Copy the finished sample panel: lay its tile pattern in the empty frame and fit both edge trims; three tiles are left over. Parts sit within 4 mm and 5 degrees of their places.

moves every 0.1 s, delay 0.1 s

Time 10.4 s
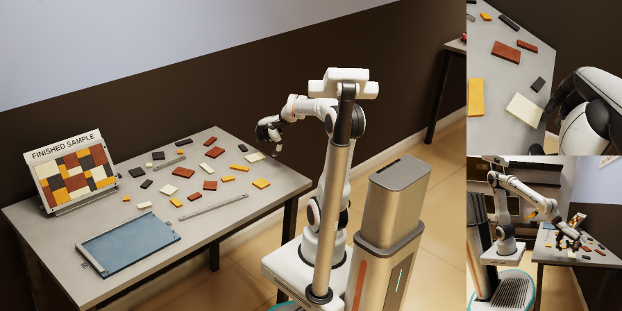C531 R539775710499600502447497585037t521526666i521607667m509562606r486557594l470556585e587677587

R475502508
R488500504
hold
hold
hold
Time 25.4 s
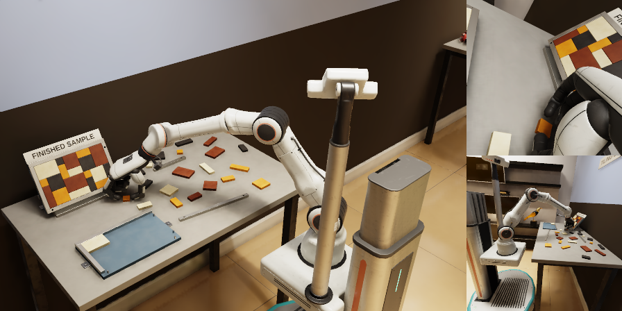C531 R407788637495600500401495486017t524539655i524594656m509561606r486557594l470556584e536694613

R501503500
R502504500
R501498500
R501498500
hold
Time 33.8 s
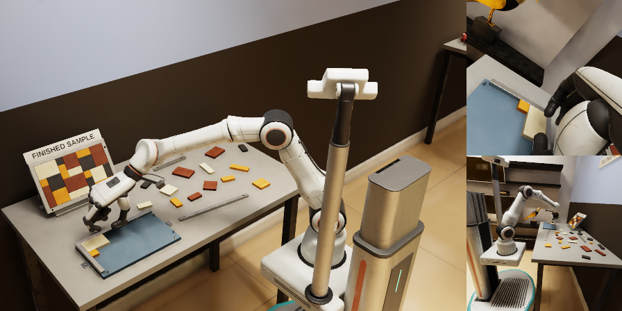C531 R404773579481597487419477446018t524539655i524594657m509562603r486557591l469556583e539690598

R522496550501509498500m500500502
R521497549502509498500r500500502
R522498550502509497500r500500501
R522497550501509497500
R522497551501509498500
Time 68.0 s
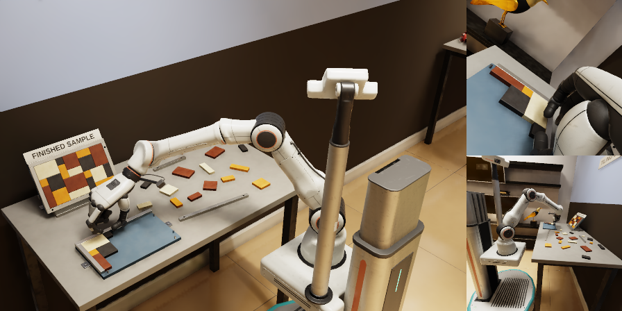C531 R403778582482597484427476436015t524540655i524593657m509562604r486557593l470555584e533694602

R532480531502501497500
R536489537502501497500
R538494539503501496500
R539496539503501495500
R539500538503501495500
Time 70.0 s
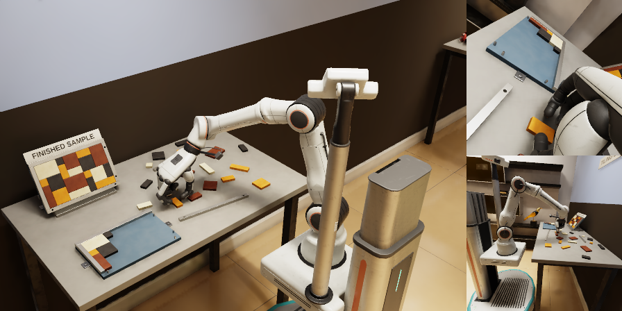C531 R454785632496600497420495441017t524539655i524594657m509561605r486557594l470555584e562681608

R501506500t501506500i501494500
R501503500
Rt500503500i501494500
Ri501494500
Rt500497500i500498500
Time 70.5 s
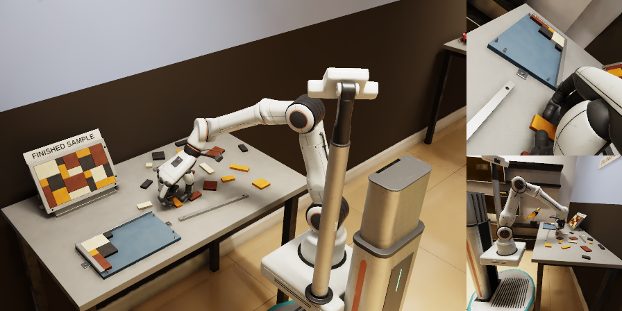C531 R454787632496600497420495441009t524544655i525587657m509561605r486557594l470555584e561681609

Rt500501499i500497498m500500499r500500499l500500499
Rt500502499m500500497r500500497l500500498
Rt501505499i501496498m500500496r500500496l500501497
Rm500500496r500500496l501501497
Rr500501497
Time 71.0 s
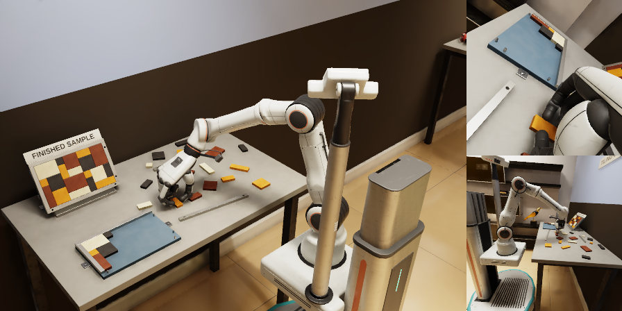C531 R454787632496600497420495441008t524544654i525585656m509562601r486557590l470556581e561681609

Rm500500498l500500498
Ri500496499
hold
hold
R501499500500500500500
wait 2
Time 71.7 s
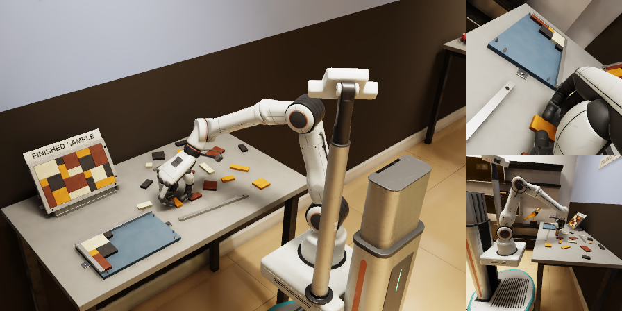C531 R454787632496600497420496441008t524544654i525585657m509562599r486558588l469556579e561681609

hold
R501500500t500502499i500498499
R501501500t500501500i500499500
R501502500500500501500t500499500i500501500
Rt500498500i500502500
Rt500497500i500503500
Rt500496500i499503500
Rt500495501
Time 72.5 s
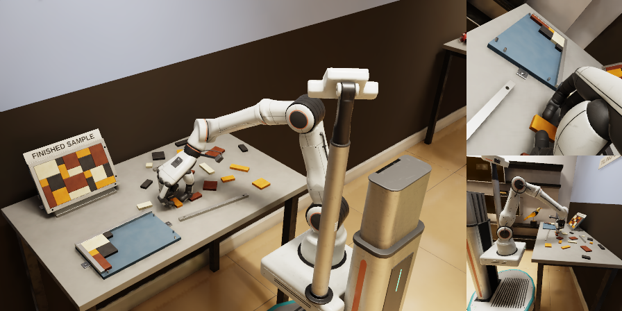C531 R454787632496600497420495441009t524543654i525587657m509562599r486558588l469556579e561681608

hold
Rt500496501
Rt500496501
hold
R502502500
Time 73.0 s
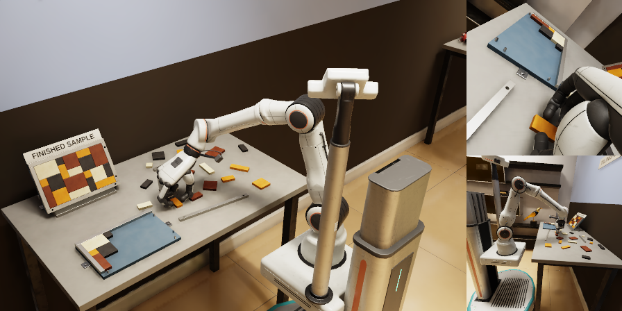C531 R454787632496600498420495441014t524540654i525589657m509562599r486558588l469556579e561681608

R502503500t500506501i500495500m499500507r500499506l501499505
Rt501507501i501495500
Ri501494499
Rt500500499i500499499
Rt500503498i500496498m500501499r500500499
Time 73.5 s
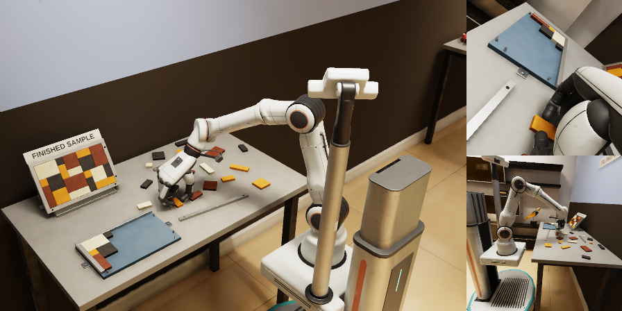C531 R454787632496600498419496441009t524543655i525585657m509561605r486557594l470555584e562681608

Rt501508496i501493496m500500496r500500496l500501497
R501503500t501511496i502490495m500500495l501500496
Rt501509497i501493497m500500495r500500496l501501496
Rt501510498i501492497m500500495r500500496l501501496
Rt501511497i501491496m500500496r499500496
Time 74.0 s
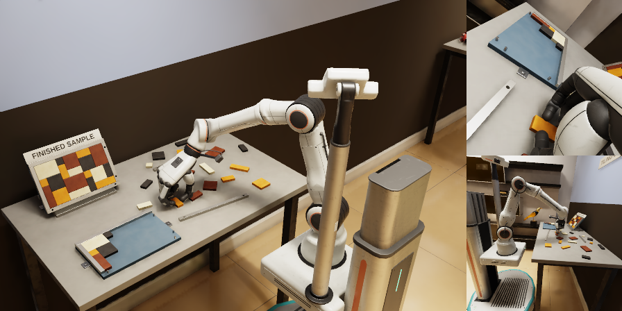C531 R454787632496600498420496441008t524543654i525584656m509562599r486557589l470556580e562681608

Ri502490496m500500496r499501496l500501497
Rt501512496m500500496r500501496l500501497
Rm500500496r500501496l500501497
Rm500501496r500501496l500501497
hold
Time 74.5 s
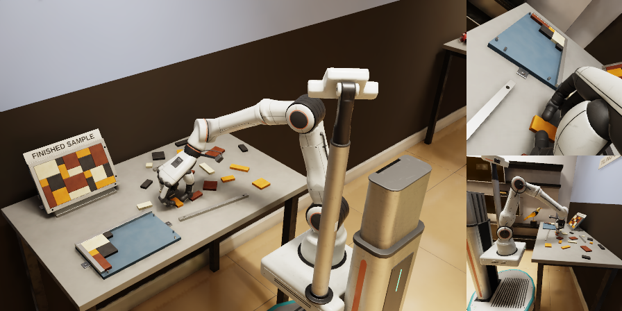C531 R454787632496600498420495441008t524543654i526584657m509562593r486558583l470558575e562681608

Rm500502498r499502498l500501498
hold
hold
R501498499r500502499
R500491498
R497479494499500501500
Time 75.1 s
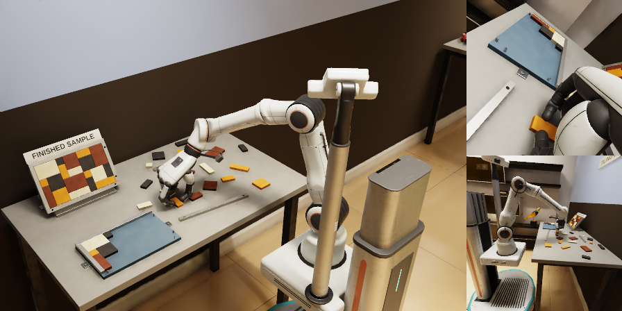C531 R454787632496600498420495441009t524544655i526584657m509564589r486560580l469559572e562681608

R492469487499499501500
R483472474498499502500
R475481463497499503500
R472489458497498504500
R471491456497498504500
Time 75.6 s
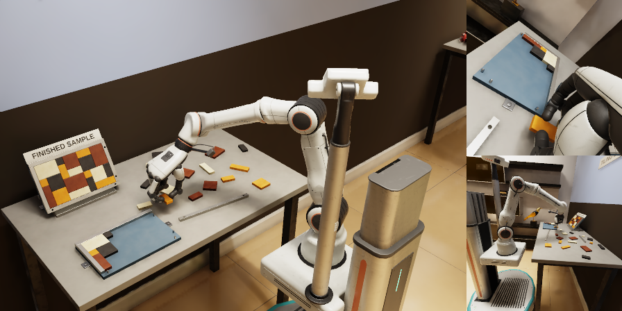C531 R444774619493600494421491440009t524544655i526584657m509564589r486561579l469559572e562680605

R471495456497498504500
R471498456497498505500
R471501456496499505500
R472504456496499505500
R471506457496498505500
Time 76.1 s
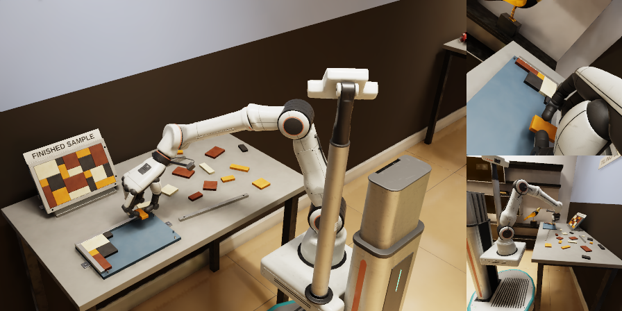C531 R428773597488599490424484437009t524544655i526584657m509564589r486561579l469559572e554683602

R472507459496498505500
R478506467497499504500
R485504477498500504500
R493501488
R498500496
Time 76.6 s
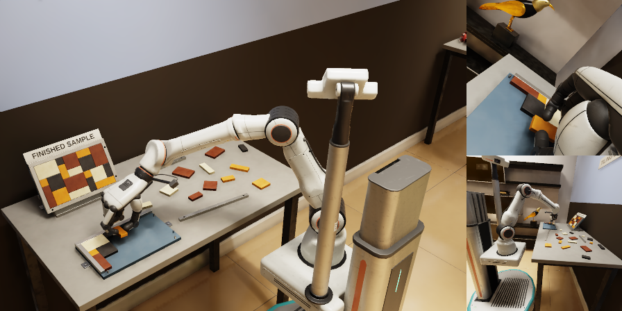C531 R413777577483597485427477436009t524544655i526584657m509564589r486561579l469559572e543687599

R501500500499500501500
hold
R501499501
hold
hold
R498504497
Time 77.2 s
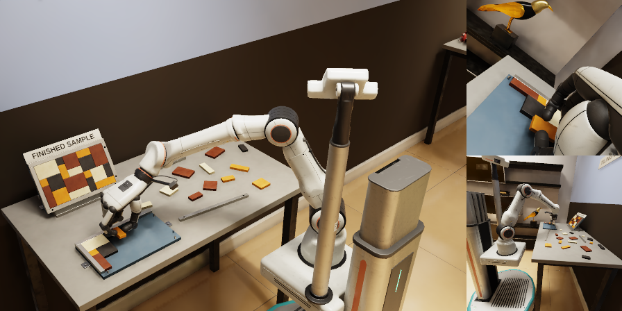C531 R413777576482597484427476436009t524544655i526584657m509564589r486561579l469559572e543688599

R495508494
R496510495
R498508498
R499506500
R498504500
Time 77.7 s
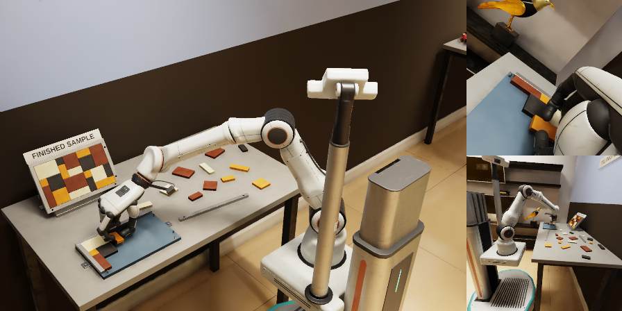C531 R411781574482597484427476436009t524544655i526584657m509564589r486561579l469559572e540689599

R497501501
R497499501t502509497i501492496
R497499501t500503499i500497499
R498499501t499499500i500501500
R499498501t499499500
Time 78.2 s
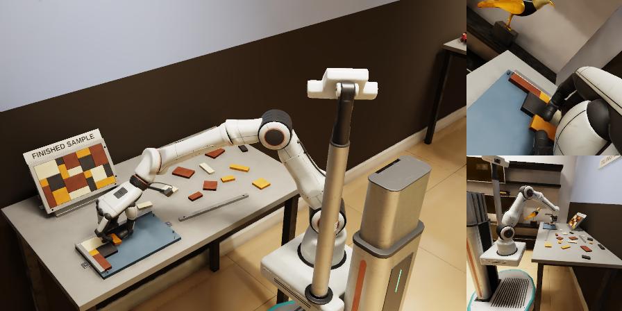C531 R409783574482597484427476436009t525544655i525584657m509564589r486561579l469559572e538690599

R500497500t499498500i500503500
Rt500495500i499507500m500499505r500498503l501498503
Rt500498500m500499508r500499505l500498505
Rt501500500m500500508r500496506l501496506
Ri500501499m500500508r500498508l501498507
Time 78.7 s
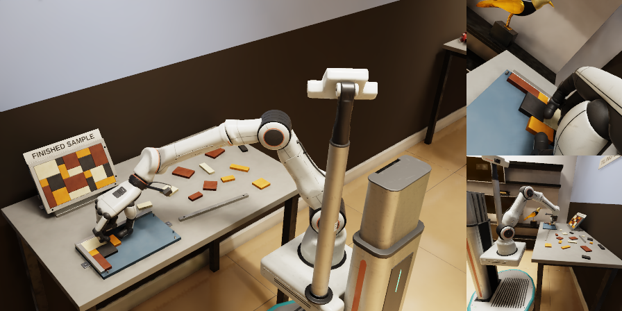C531 R408782575482597484427476436015t524540655i525591657m509563594r486560583l469558575e538691599

R501498501t500501500m500499507r500500505l501500505
R502492501m500500503r500501505l500501504
R504484503t499498500i499503500m500500503r500500503l500500503
R511477511501502500500t499492500i499508500
R519476521501505499500t498487507i498511506r500499502
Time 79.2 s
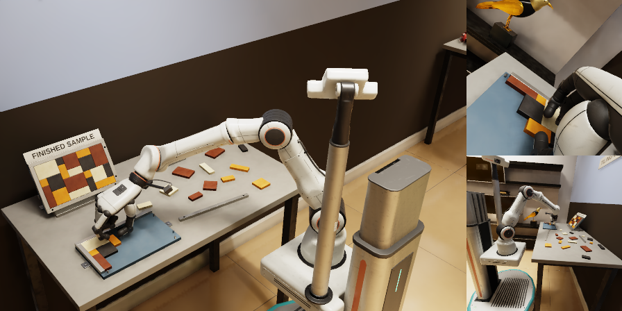C531 R409779575482597484427476436015t524541655i524593656m509562603r486558592l469556583e539690599

R527482530501508498500t496489509i498508508l501500501
R531491536502510498500i498506508
R533495538502510497500t499497504i499504505
R534496539502510497500
R534497539502510497500
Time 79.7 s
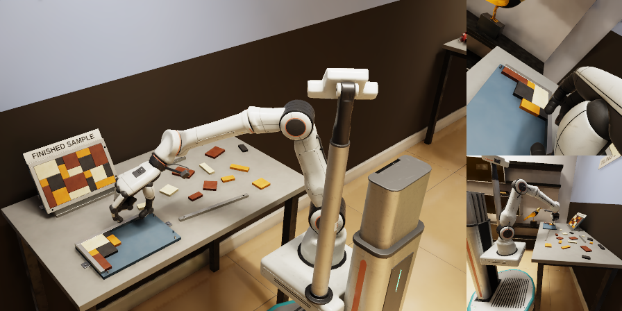C531 R423771592482598489417479448036t520527664i521606666m509562605r486557594l470555585e556682600

R534497539502510497500
R534498539502510496500
R534499540502509496500
R534500540502510496500
R533501539502510496500
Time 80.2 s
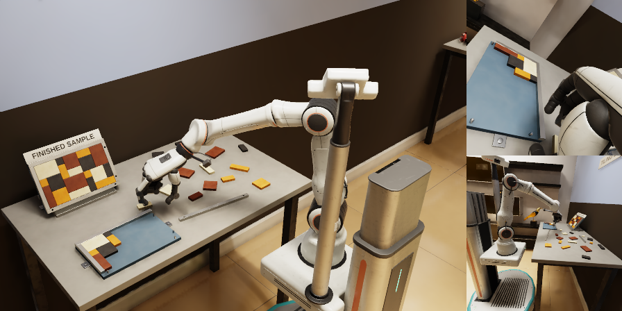C531 R442770613484599494408483465037t521526665i521607667m509562605r486557594l470555585e573678599

R533503539501510496500
R534504540501510496500
R533505540502510496500
R533507540502510496500
R533509540501510496500
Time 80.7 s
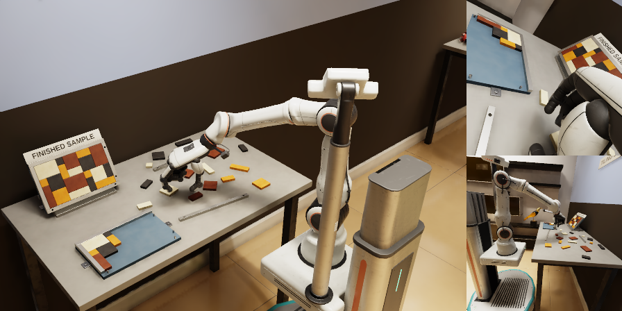C531 R461771634488599497402488483037t521526665i521607667m509562605r486557594l470555585e584677595

R533509539501510496500
R532510539501509496500
R530510536501509496500
R525509530501508497500
R517507520501505497500
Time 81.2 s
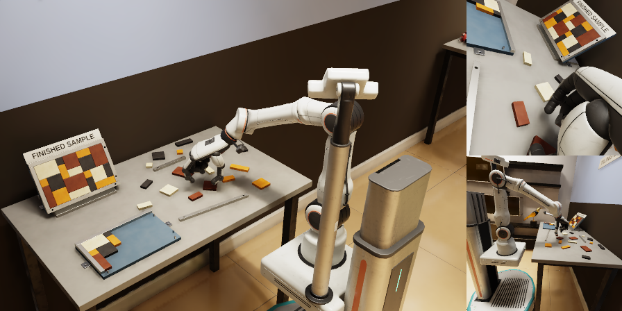C531 R480777655493600499400493502037t521526665i521607667m509562605r486557594l470555585e587677593

R509504511
R503501504
hold
hold
hold
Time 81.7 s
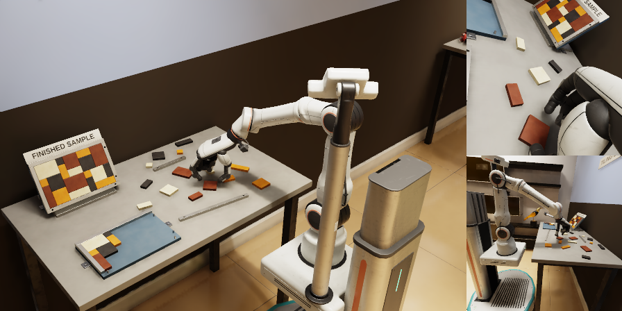C531 R485779660495600500400495506037t521526665i521607667m509562605r486557594l470555585e586677593

hold
hold
R500500500
hold
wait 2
R500504498
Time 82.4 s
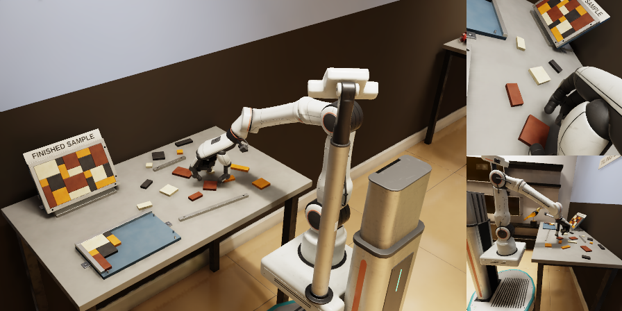C531 R484779660495600500400495506037t521526665i521607667m509562605r486557594l470555585e586677593

R500510497
R500512498
R500510500t501502496i501497495
R501509500t502506489i501495491
R501509500i501496491
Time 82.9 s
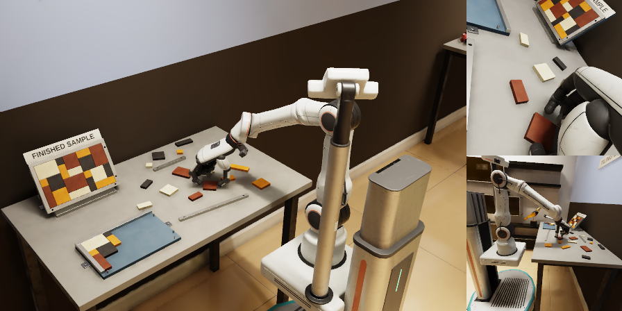C531 R484784660496600500400496506034t522528663i522605664m509562605r486557594l470555585e585677594

R501508500t501504495i501496495
R501506500t501503499i501495498
R501503500t500498503
Rt499500503i500499500l500500499
Rt499503501i500498499m500500497r500500497l500500497
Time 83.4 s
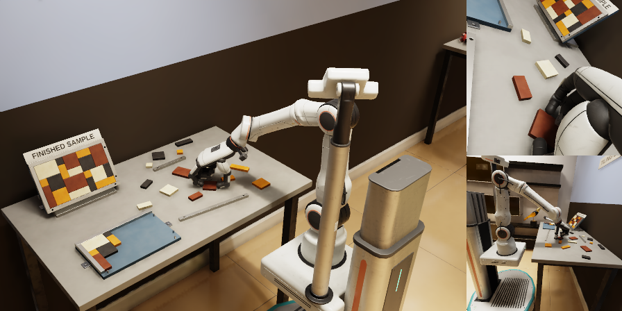C531 R484787660495600500400495506029t523531657i523600657m509562605r486557594l470555585e584677596

Rt501505498i501497499m500500496r500500496
Rt501505496m500500496r500500496l501501497
Rm500500497r500501497l500501497
Ri500496499m500500497r500501497
Rt500505499i500495499m500500497r500501497l500501498
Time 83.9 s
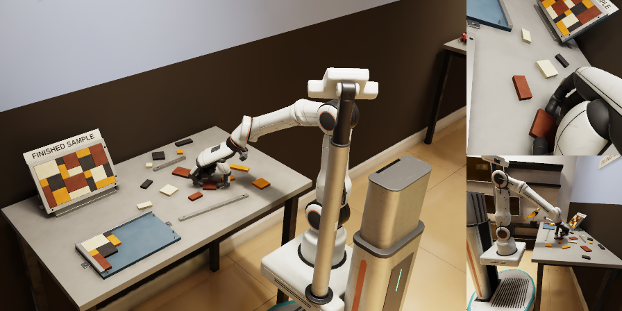C531 R484787660495600500400495506027t523533654i524600656m509562600r486558588l470557580e584677596

hold
Rt501506498i501494498m500500497r499501497l501501498
R500500500
R500496500t501509498i501491498m500500497r500501497l500500498
R500490499500501500500
R497479495501502500500t501510498i501491498m500501497r500501498l500500498
R491471489501503501500t501510497i502490496r499501498l501501498
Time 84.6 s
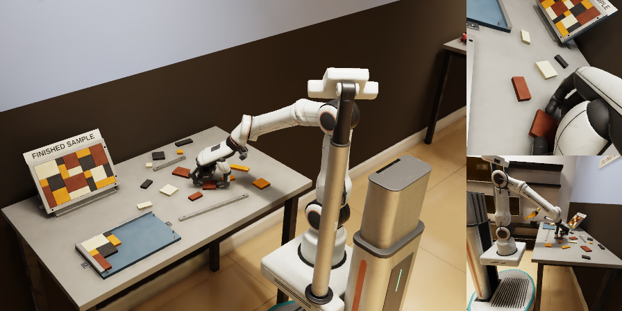C531 R484786660495600500400495507026t523533655i523599657m509562594r486559583l469558576e584677595

R481475476500507502500
R473486466500510502500t501511497i502488496m500500498r500501498l500501498
R472493465500510501500
R474494468500509502500
R476494471500508503500
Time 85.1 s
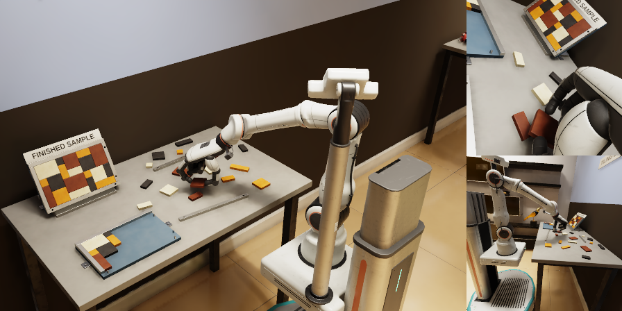C531 R473776647494600501402494520026t524533655i524599657m509563591r486560581l469559573e591677590

R479495473501507503500m500501499r499501499
R480497474500507502500
R480497474500507502500
R479498475500507502500
R479498475500507503500
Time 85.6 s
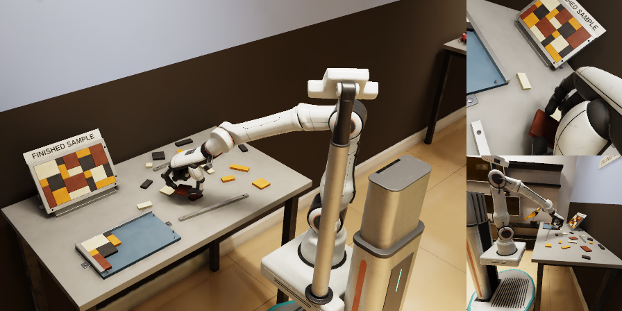C531 R459774632492600504406491534027t524533655i524599657m509564589r485561580l469559573e590677592

R480498475500507502500
R477498472500508502500
R473499468501509503500
R470500464501510503500
R469501462501511503500
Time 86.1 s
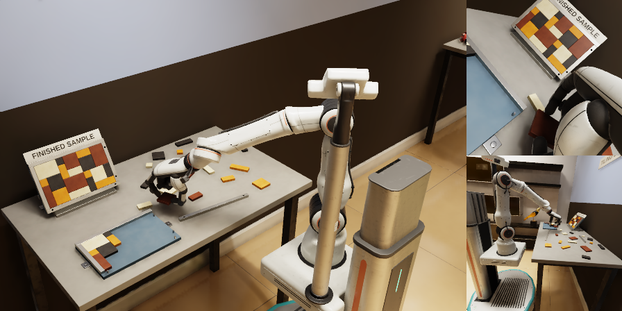C531 R446774617489599506413488548027t524533655i524599657m509564589r485561580l469559573e581677594

R467502460501512503500
R467503460501512503500
R466504460501511502500
R467505460501511502500
R472504465501509502500
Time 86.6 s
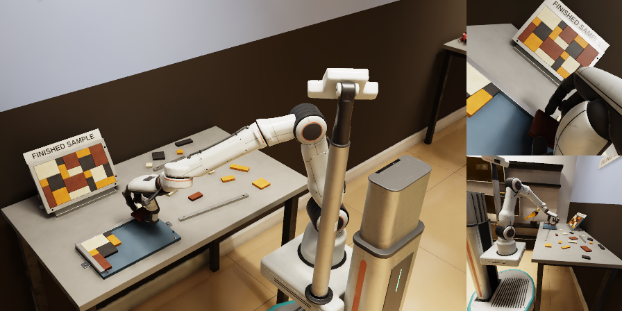C531 R426776596488599511427483566027t524533655i524599657m509564589r485561580l469559573e558681589

R479503473501507502500
R487502484500504501500
R494501493500502501500
R499499499500500501500
hold
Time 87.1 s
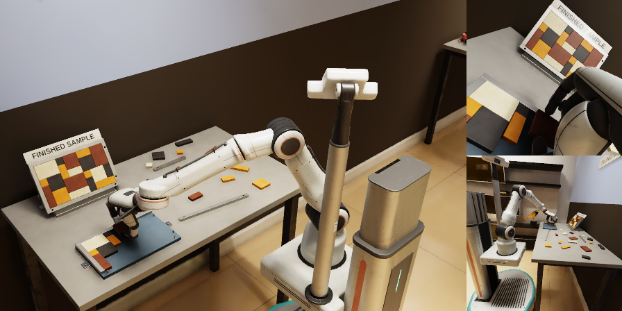C531 R415778584488598515436481574027t524533655i524599657m509564589r485561580l469559573e543688581

hold
hold
hold
R501498501
hold
hold
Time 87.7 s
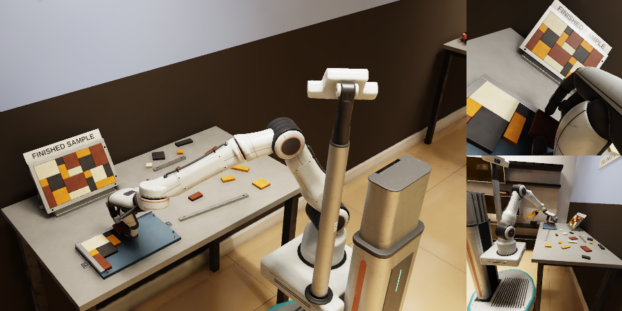C531 R415778584487598515435481574027t524533655i524599657m509564589r485561580l469559573e544688582

hold
R497504502
R494510502
R496512502
R499510501
R499507500
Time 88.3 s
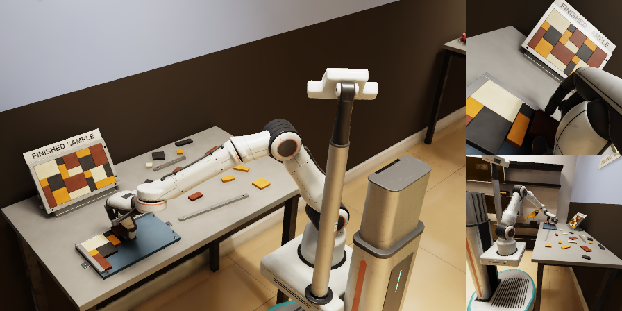C531 R413781585487598515435481574027t524533655i524599657m509564589r485561580l469559573e541689581

R498504500
R496500500
R496500500t500509497i501491497
R497499499t500503499i500497499
R497498499t501500500i500501500
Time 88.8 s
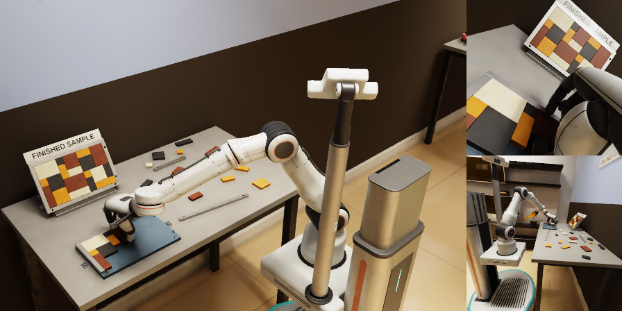C531 R411784585487598515435481574027t522533655i523599657m509564589r485561580l469559573e539691581

R498497499t501499500i500502500
R500495500t501498500i500503500
R501495501t500497501i499503501
Rt498496505i499504505m500499502r500499502l500499502
Rt498498505m500499508r500500505l500500504
